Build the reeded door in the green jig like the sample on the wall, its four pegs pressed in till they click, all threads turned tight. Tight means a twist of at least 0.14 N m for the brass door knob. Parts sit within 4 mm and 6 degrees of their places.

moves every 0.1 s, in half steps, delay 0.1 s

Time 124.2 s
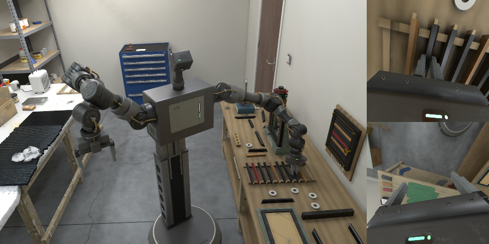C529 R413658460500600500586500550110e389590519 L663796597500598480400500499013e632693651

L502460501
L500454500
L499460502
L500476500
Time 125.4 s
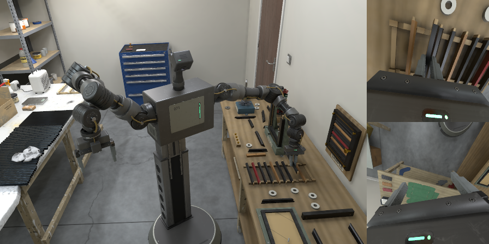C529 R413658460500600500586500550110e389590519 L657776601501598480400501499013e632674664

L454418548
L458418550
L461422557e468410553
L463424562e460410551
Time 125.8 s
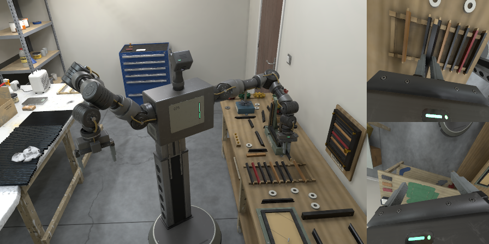C529 R413658460500600500586500550110e389589519 L648758612501598480400501499013e627654676

L468424567
L472426571
L475428573
L479434575
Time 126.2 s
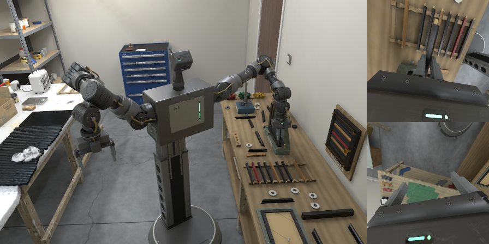C529 R413658460500600500586500550110e389590519 L641741627500598480400500499013e615634686

L485436580
L490440585
L495444588
L503448590e434460527
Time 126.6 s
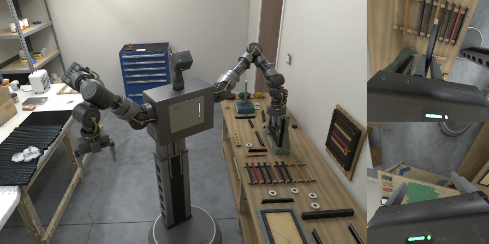C529 R413658460500600500586500550110e389590519 L638727645500598479400500499013e599619694

L510452593
L517460592
L526466593
L540476593
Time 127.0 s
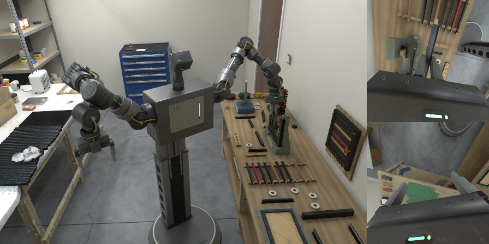C529 R412658460500600500586500550110e389590519 L641717665500598479400500499013e589613697

L549486587500498500500
L553502571
L553516555
L541530530
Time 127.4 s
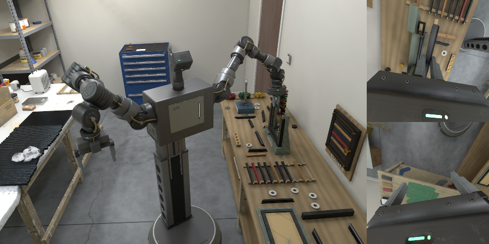C529 R413658460500600500586500550110e389590519 L651715682500598479400500498013e595616695

L524534510
L509522500
hold
hold
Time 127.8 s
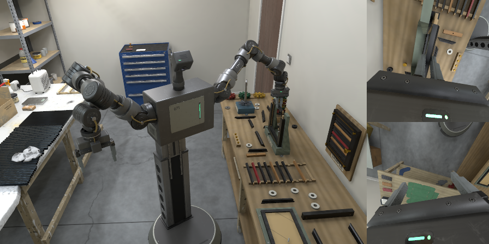C529 R413658460500600500586500550110e389590519 L656721685500598479400500498013e598619695

hold
hold
hold
L501512498504500500500
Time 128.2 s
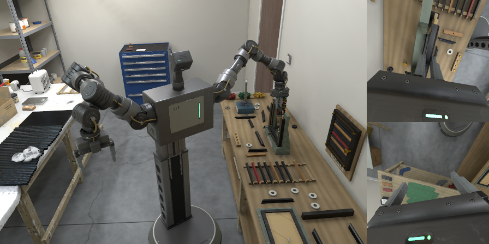C529 R413658460500600500586500550110e389590519 L656721685500598479400500498013e598619695

L500524500507500499500
L500528500507502499500
L500526500507500499500
L499520502506500501500
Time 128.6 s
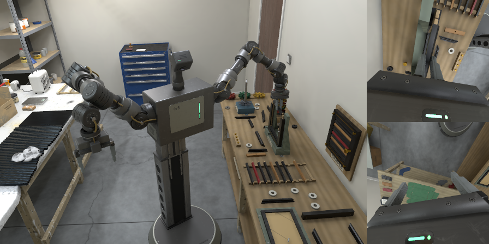C529 R413658460500600500586500550110e389590519 L656726685501599484400500499013e601621694

L500516500
L499514497
L500514496
L499514497
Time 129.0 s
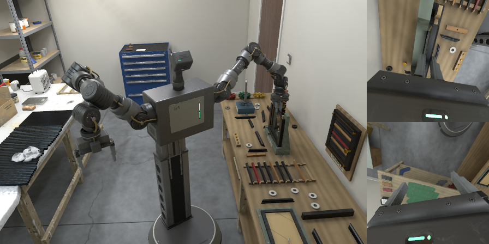C529 R413658460500600500586500550110e389590519 L656729685500599486400500499013e602623693

L500516500
L500524500494500499500
L499534502487500500500
L501558503e510550516
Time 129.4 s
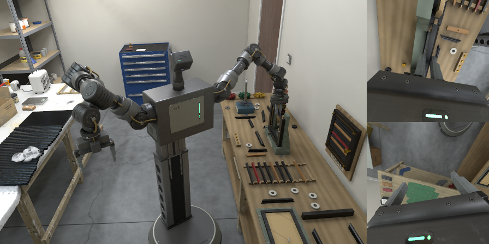C529 R413658460500600500586500550110e389590519 L656734684500598482400500499013e603627695

L502582501
L501592498
L500592500
L500592500
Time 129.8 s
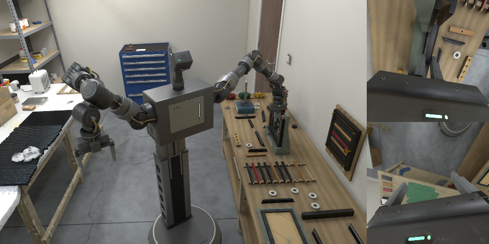C529 R413658461500600500586500550110e389590519 L656752685500598479400499499013e609641695

L498588499
L500572500
L500556500
L500536500e510528494
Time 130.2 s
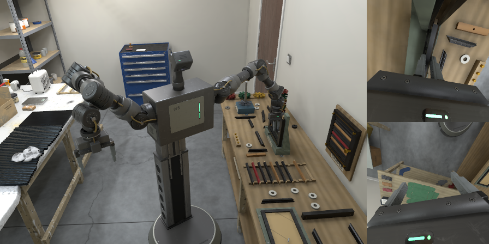C529 R413658460500600500586500550110e389590519 L656770685500598480400500499013e615652692

L500522500
L500510500
hold
hold
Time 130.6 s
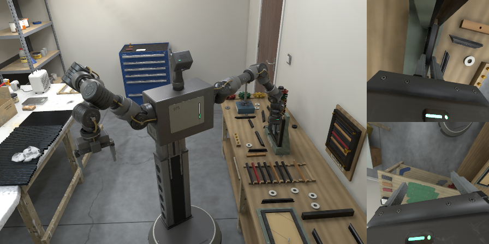C529 R412658460500600500586500550110e389590519 L656774685500598480400500499013e616654691

hold
L498504499500500500513
hold
hold
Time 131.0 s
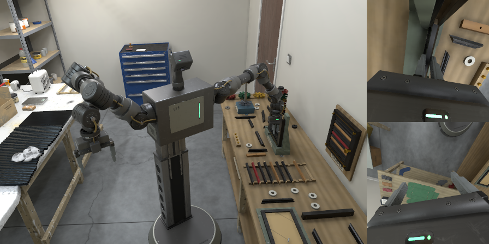C529 R412658460500600500586500550110e389590519 L656774685501598480400501499013e616654691

hold
L502496501
L500476500
L497452501
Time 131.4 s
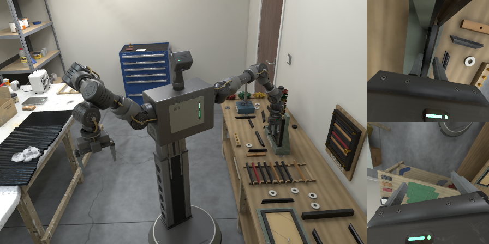C529 R413658460500600500586500550110e389590519 L656774685500598480400500499026e615653692

L494434503
L486426506
L476414508e455436526
L469404508e446428526
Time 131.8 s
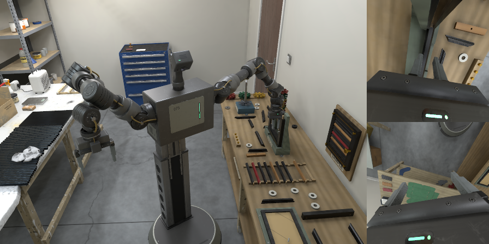C529 R413658460500600500586500550110e389590519 L654759686501598480400500499026e607640697

L465402507e443424518
L462400500
L461398493
L462404482
